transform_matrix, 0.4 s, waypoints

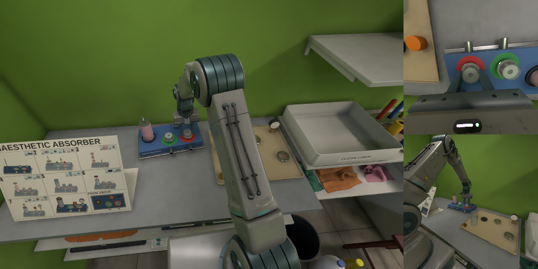R 618 117 82, 0 0 -100, -9 100 0, 39. Base. Camera 2 139 723, 67 -10 -73, -15 -99 0
matrix: -0.996 -0.087 0.000 0.618 -0.087 0.996 -0.004 0.117 0.001 -0.004 -1.000 0.082; gripper: 0.039
base: 0.000 0.000 0.000

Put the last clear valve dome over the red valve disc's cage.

matrix: -0.996 -0.087 -0.002 0.618 -0.087 0.996 -0.004 0.117 0.002 -0.004 -1.000 0.081; gripper: 0.069
